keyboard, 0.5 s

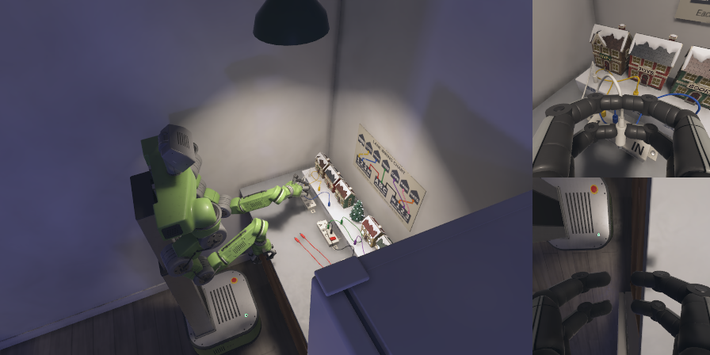R -114 1484 902, 0 100 0, 94 0 35, 20, tips 19 -18 131, 18 18 131, -18 19 131, -18 -19 131. L 118 1372 1280, 58 47 67, 76 0 -65, 0, tips 19 5 129, 18 -4 129, -18 -11 128, -18 11 129. Base. Camera 1532, -5 71 70, 100 7 0

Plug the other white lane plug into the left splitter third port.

L> d37 f53 w18 i17 q2 l14
